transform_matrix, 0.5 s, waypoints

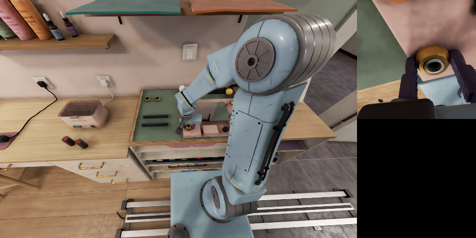R 381 132 50, 0 0 -100, -18 -98 0, 40. Base. Camera 15 181 576, 62 -3 -79, -4 -100 0
matrix: 0.984 -0.177 0.000 0.381 -0.177 -0.984 0.004 0.132 0.000 -0.004 -1.000 0.050; gripper: 0.040
base: 0.000 0.000 0.000

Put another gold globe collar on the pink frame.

matrix: 0.985 -0.174 0.005 0.381 -0.174 -0.985 0.006 0.132 0.004 -0.007 -1.000 0.049; gripper: 0.055
